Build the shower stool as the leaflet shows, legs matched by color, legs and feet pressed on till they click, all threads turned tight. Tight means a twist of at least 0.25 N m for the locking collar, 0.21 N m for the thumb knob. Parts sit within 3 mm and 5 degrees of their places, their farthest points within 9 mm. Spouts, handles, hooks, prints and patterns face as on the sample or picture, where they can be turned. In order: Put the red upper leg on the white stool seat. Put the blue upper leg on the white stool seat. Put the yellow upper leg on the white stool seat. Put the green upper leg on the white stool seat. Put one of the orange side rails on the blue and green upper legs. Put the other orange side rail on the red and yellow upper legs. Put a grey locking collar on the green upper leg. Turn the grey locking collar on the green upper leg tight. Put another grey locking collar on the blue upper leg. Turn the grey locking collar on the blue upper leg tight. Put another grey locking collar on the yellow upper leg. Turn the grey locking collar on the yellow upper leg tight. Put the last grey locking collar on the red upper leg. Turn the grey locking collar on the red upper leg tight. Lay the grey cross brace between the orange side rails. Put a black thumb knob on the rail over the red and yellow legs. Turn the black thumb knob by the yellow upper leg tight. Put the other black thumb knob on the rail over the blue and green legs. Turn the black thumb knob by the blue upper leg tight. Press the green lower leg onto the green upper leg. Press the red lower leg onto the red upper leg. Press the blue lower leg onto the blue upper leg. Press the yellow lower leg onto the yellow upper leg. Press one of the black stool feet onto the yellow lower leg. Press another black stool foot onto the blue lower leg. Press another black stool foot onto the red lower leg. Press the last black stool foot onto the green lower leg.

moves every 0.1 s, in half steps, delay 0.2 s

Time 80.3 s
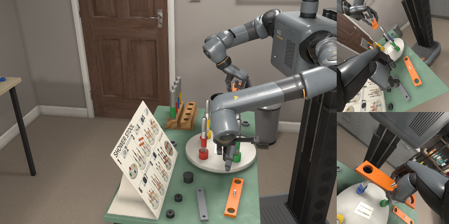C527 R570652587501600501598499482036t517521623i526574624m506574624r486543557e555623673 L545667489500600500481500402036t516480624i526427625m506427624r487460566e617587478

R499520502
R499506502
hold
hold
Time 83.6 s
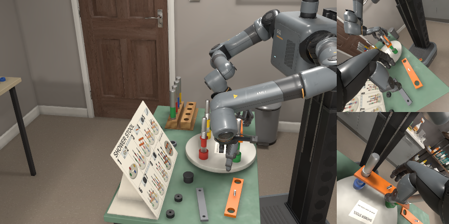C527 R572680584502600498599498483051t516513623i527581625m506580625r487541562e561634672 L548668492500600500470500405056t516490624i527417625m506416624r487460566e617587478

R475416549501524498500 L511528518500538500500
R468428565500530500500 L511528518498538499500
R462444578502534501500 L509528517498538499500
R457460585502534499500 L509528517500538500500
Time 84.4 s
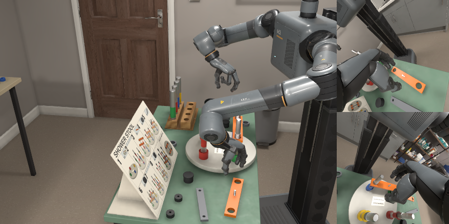C527 R559650608501600498586498448051t516513623i527580625m506581625r487540567e567620699 L552681500500600500423500436056t516490624i527417625m506416624r487460566e608595481

R451492592502532499500e553458558 L510528516498538499500e484514505
R451492592502534499500e555454552 L510528516498538499500
R451494592502534501500e554458544 L510530514500538500500
R453492592502532501500 L510530514500538500500
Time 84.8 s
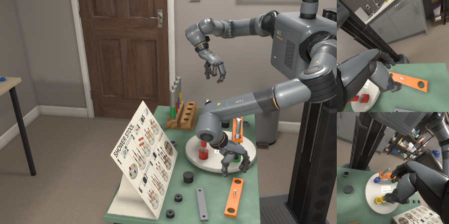C527 R548648628501600498570498429051t516513623i527580625m506581625r487540567e579613714 L554687503500600500408500461056t516490624i527417625m506416624r487460566e604597483

R451490594502532501500 L508530515500538500500
R451492592502532501500 L508530515500538500500
R451494592502532501500 L509530513500538500500
R451492592502532501500 L509532511500538500500
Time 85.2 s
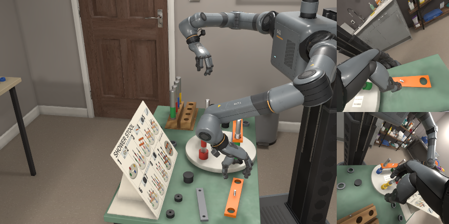C527 R537646648500600498550499413051t516513623i527580625m506581625r487540567e590604723 L556694506501600500401501489056t516490624i527417625m506416624r487460566e602601484

R453492592502532499500e524470511 L509534511499538502500
R454492590502530499500e513474506 L507534511499534502500
R455494585502522501500 L507536511500526500500
R461496574500514500500 L506536506500516500500
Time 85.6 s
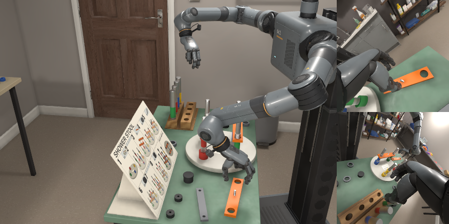C527 R526644668500600499527499404051t516513623i527580625m506581625r487540567e597597726 L558701508500600500402500518056t516490624i527417625m506416624r487460566e600605486

R467496559500508500500 L501522502
R479498542502504501500 L500508500500502500500
R489498522
hold
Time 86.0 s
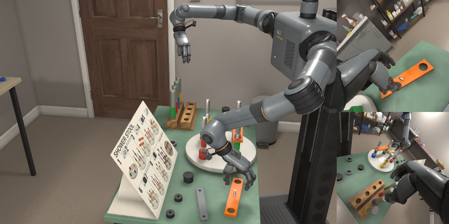C527 R517643684501600499515499401051t516513623i527580625m506581625r487540567e596597726 L559708510500600500405500531056t516490624i527417625m506416624r487460566e598608488

hold
hold
L491504503499500498500
L484514505
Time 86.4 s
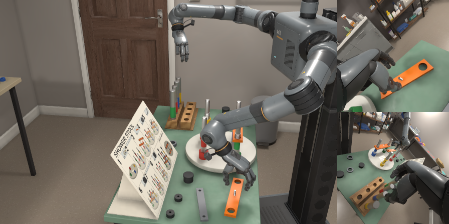C527 R516643687500600500514500401051t516513623i527580625m506581625r487540567e595598725 L559708510500600500405500531056t516490624i527417625m506416624r487460566e598609488

L488526507e480514519
L495536503
L498540499
L502540499
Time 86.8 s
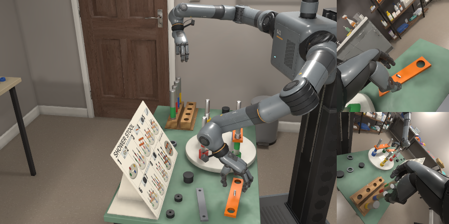C527 R516643687500600500514500401051t516513623i527580625m506581625r487540567e595597725 L557711511502600500405502531056t516490624i527417625m506416624r487460566e595611490

L502532501500502500500
L500524500
L500512500
hold
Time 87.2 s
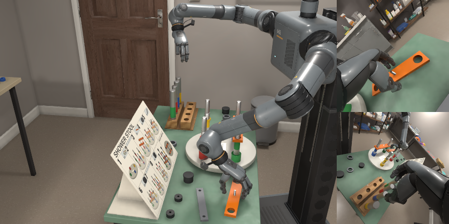C527 R516643687500600500514500401051t516513623i527580625m506581625r487540567e595597725 L557719511502600500405502532056t516490624i527417625m506416624r487460566e593616493

hold
hold
hold
hold
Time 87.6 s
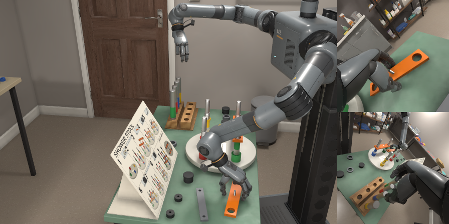C527 R516643687500600500514500401051t516513623i527580625m506581625r487540567e595597725 L557721511502600499405502532056t516490624i527417625m506416624r487460566e593617494

L500500500
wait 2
L500502500t500493500i500505500m500506500
L500504500t500487500i499510500m500511500
L500504500t500488500i499512500m500512500
Lt501497500i500501500m500500499
Lt501488498i500504499m500503499r500500498
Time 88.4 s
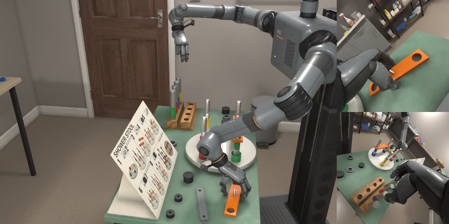C527 R516643687500600500514500401051t516513623i527580625m506581625r487540567e595597725 L556721511501600499405502532042t516483624i526424625m506424625r487460566e593617494

Lt502479495i499509497m500508497r500500497
Lt502474493i499513497m500512497r500500497
Lt503476494r500500497
Lt503475493i499514497m500513496r500500497
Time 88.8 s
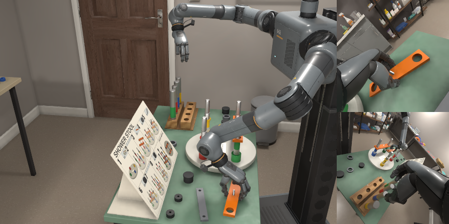C527 R516643687500600500514500401051t516513623i527580625m506581625r487540567e595597725 L556721511501600499405501532037t516479623i526426624m506426624r487460564e593617494

Lr500500497
Lm500512497r500500497
hold
L502498499r500499497
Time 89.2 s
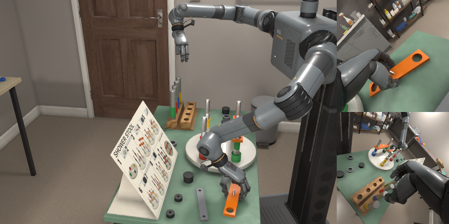C527 R516643687500600500514500401051t516513623i527580625m506581625r487540567e595597725 L556721511501600499405501532036t516479623i526426624m506426624r487460560e593617494

L502478501
L500452500
L498424501500498500500r500499499
L499406504
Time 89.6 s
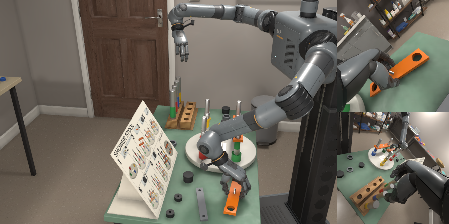C527 R516643687500600500514500401051t516513623i527580625m506581625r487540567e595597725 L557718511502600500405502532036t516479623i526426624m506426624r487459557e594616493

L497396510501498498500
L495396515501496498500
L494396521500496500500e506444487
L493396529500496500500
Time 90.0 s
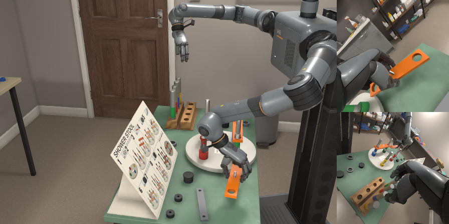C527 R516643687500600500515500401051t516513623i527580625m506581625r487540567e595597725 L556697512501600500405502531036t516479623i526426624m506426624r486458557e597606488

L490400539501496498500
L488404546501494498500
L484414558
L481422569500496500500
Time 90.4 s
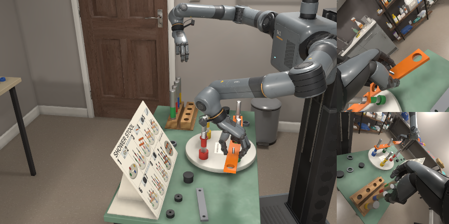C527 R516643687500600500515500401051t516513623i527580625m506581625r487540567e595598725 L554675519501600500404501528036t516479623i526426624m506426624r486458557e598595486

L479432582500496500500e454470534
L478444587500494500500e447464542
L476456593e442462553
L477466597500496500500e442470560
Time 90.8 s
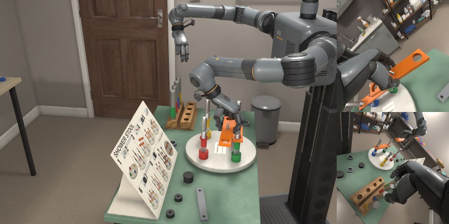C527 R516643687500600500514500401051t516513623i527580625m506581625r487540567e595598725 L550659535501600499403501525036t516479623i526426624m506426624r486458556e592589490

L476470599500496500500e445482563
L475470601502494501500e449494564
L475474601e452500567
L476480599502496501500e455502572
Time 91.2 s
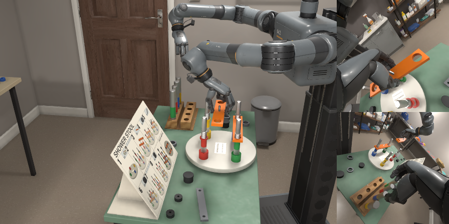C527 R516643687500600500514500401051t516513623i527580625m506581625r487540567e595597725 L545651557501600499402501522036t516479623i526426624m506426624r486458556e579583503

L474492601500496500500e457508581
L476506599500496500500e462514583
L481532582e472526571
L486552559501498502500e482532553
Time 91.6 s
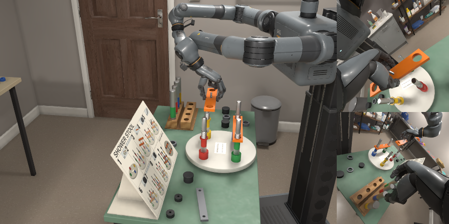C527 R516643687500600500514500401051t516513623i527580625m506581625r487540567e595597725 L539648579502600499402502518036t516479623i526426624m506426624r486458556e569583519

L493556529e491528531
L498546506
L501526498
hold
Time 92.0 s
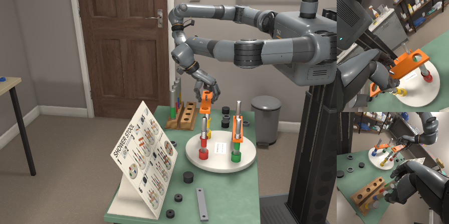C527 R516643687500600500514500401051t516513623i527580625m506581625r487540567e595598725 L537659590501600499401501517036t516479623i526426624m506426624r486458556e564589532

hold
Lm500513496r500499500
hold
L501502498502502499500
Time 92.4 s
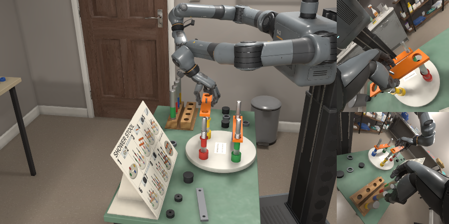C527 R516643687500600500514500401051t516513623i527580625m506581625r487540567e595598725 L537661590501600500401501517036t516479623i526426624m506426624r486458556e564591532

L500508500505504497500
L500524500505504497500
L500538500
L500546500
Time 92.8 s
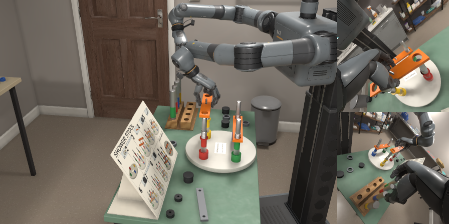C527 R516643687500600500514500401051t516513623i527580625m506581625r487540567e595598725 L537662590502600502402502519036t516479623i526426624m506426624r486457556e564592532

L500548500
L500548500e498522514
L500548500e500520513
L502548501e501522511
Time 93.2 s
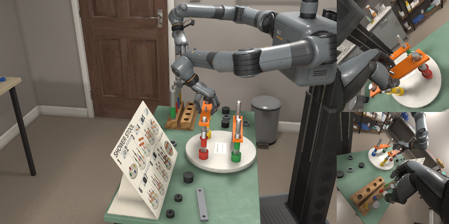C527 R516643687500600500514500401051t516513623i527580625m506581625r487540567e595598725 L537673590503600503402502519036t516479623i526426624m506426624r486457556e564597533

L502546501
L500540500
L500532500
L500524500
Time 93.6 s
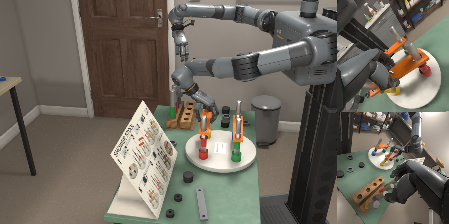C527 R516643687500600500514500401051t516513623i527580625m506581625r487540567e595597725 L537683590503600503402502519036t516479623i526426624m506426624r486457556e564602536

L501518498
L501510498
L500502500
hold
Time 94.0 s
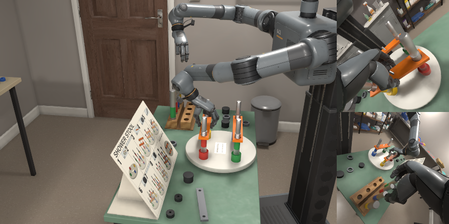C527 R516643687500600500514500401051t516513623i527580625m506581625r487540567e595597725 L537688590503600503402502519036t516479623i526426624m506426624r486457556e565606537

hold
Rt500498500i500502500m500502500 Lt501487498i500507499m500507498
Lt499500500i500501500m500501500
L500498500t500501500i500499500m500499500
Lt500501500i500498500m500498500
L500498500t500501500i500498500m500498500
R501498496 L500492500t500502500i500497500m500497500
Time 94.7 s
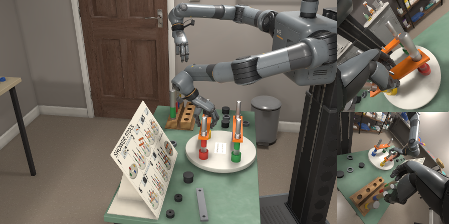C527 R516643687500600500514500401054t516511623i527582625m506582625r487540567e595597725 L537688590502600503402502519040t516481623i526425625m506425624r486457556e565606537

R497494482 L500474500t501507500i500495500m500495500r500502504
R493492462500502500500 L501454498t501505500i500497500m500497500r500503506e498470487
R488506438500504500500 L502428494500496500500r500502507e496456478
R485524420500506500500 L502408488500488500500r500501506e500446466
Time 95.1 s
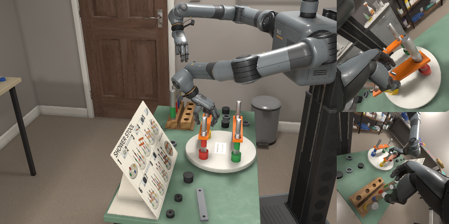C527 R516642685500600500514500401054t516511623i527582625m506582625r487540567e595598725 L536684590502600503402502519049t516485624i527420625m506420624r487458559e565605537

R483536411500510500500 L501408475500476500500
R482542409500512500500 L503422463500466500500r500500502
R482546407499512502500 L504442451499462498500
R482548407499512502500 L505458443499462498500r500500501
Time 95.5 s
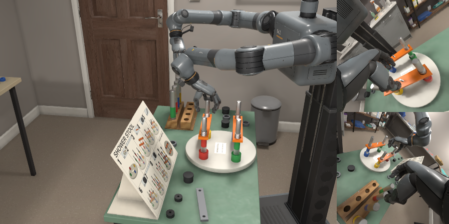C527 R512648667501600500508500400054t516511623i527582625m506582625r487540567e590603722 L537666586501600503400501506050t517487624i527420625m506420624r487460566e565594529

R484550409499512502500 L506472439500462500500
R484550409499512502500 L507482437500462500500e537478434
R484550409499512502500 L506490433501462498500
R484550409500512500500 L506496431500462500500
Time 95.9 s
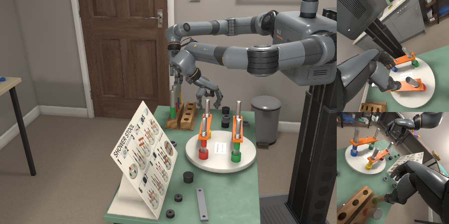C527 R509659647501600500500500400054t516511623i527582625m506582625r487540567e583612717 L538657574500600502403501477050t517487624i527420625m506420624r487460567e572589513

R481550411500514500500 L506502431498462499500
R481552411499514502500e468532455 L506506431498462499500
R483554413499512502500 L506508433500462500500
R484556416499512502500 L506508433500462500500e551492455
